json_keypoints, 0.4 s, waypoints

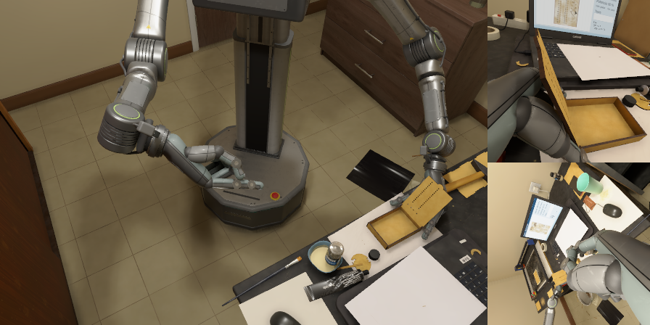R 715 166 442, -61 79 0, 55 42 -72, 0, tips 39 92 113, 34 127 147, 6 48 76, -12 44 70, -26 44 65. L 488 625 17, 51 -50 -70, -70 -71 0, 81, tips 18 12 147, 18 -122 149, 7 -52 90, -12 -48 78, -26 -46 69. Camera 1180 299 1020, -60 -18 -78, -28 96 -1
{"right": {"points": [787.9, 70.7, 441.9, 709.1, 161.4, 449.3, 720.0, 169.9, 434.8], "thumb": [39.2, 92.4, 112.6], "index": [33.9, 126.7, 147.5], "middle": [6.2, 48.1, 75.9], "ring": [-11.7, 44.4, 70.3], "little": [-25.9, 44.4, 65.2]}, "left": {"points": [426.3, 685.6, 100.3, 452.3, 589.4, 16.6, 523.3, 660.8, 17.1], "thumb": [18.3, 11.8, 147.1], "index": [18.0, -121.8, 148.5], "middle": [7.0, -51.6, 89.9], "ring": [-12.0, -48.0, 77.6], "little": [-25.9, -46.3, 69.1]}}

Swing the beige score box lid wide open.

{"right": {"points": [787.3, 70.0, 443.2, 708.5, 160.8, 450.1, 719.3, 169.1, 435.4], "thumb": [39.4, 92.4, 112.9], "index": [34.1, 132.3, 144.2], "middle": [6.2, 48.1, 75.8], "ring": [-11.7, 44.4, 70.1], "little": [-25.6, 44.4, 65.1]}, "left": {"points": [422.1, 689.5, 103.6, 448.3, 593.5, 20.0, 518.9, 664.6, 20.4], "thumb": [18.4, 10.6, 148.0], "index": [18.1, -121.8, 148.8], "middle": [7.3, -51.4, 88.4], "ring": [-12.1, -48.2, 77.7], "little": [-24.8, -46.3, 70.5]}}
